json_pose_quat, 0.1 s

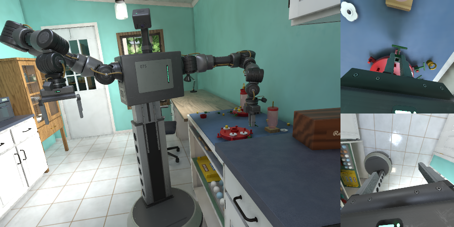R 316 -471 309, 0 0 -100, 0 -100 0, 110. L 367 484 80, 0 1 -100, 93 -38 -1, 15. Base. Camera 1171 -406 481, -88 40 -25, 44 89 -10
{"right": {"position": [0.316, -0.471, 0.309], "rotation": [0.000, -1.000, 0.000, 0.000], "gripper": 0.110}, "left": {"position": [0.367, 0.484, 0.080], "rotation": [0.004, -0.830, -0.558, 0.000], "gripper": 0.015}, "base": [0.000, 0.000, 0.000]}

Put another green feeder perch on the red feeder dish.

{"left": {"position": [0.369, 0.483, 0.071], "rotation": [0.000, -0.830, -0.558, -0.001], "gripper": 0.008}}
